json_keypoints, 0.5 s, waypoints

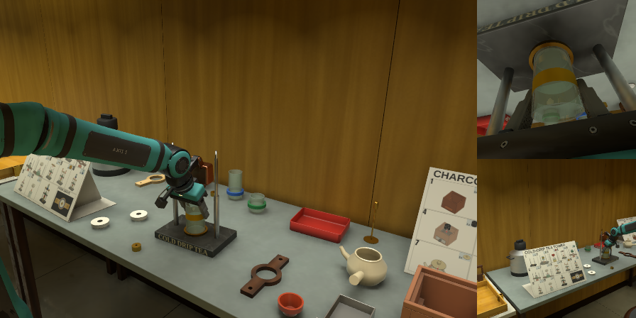R 581 -129 90, 47 -7 -88, 16 99 0, 59. Base. Camera -334 -632 610, 88 35 -32, 37 -93 1
{"arm": {"points": [524.9, -120.3, 195.7, 574.5, -168.2, 89.8, 587.2, -90.3, 90.0]}, "base": [0.0, 0.0, 0.000]}

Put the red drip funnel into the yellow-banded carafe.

{"arm": {"points": [511.4, -118.3, 204.0, 559.5, -174.5, 98.1, 574.9, -79.9, 98.3]}}
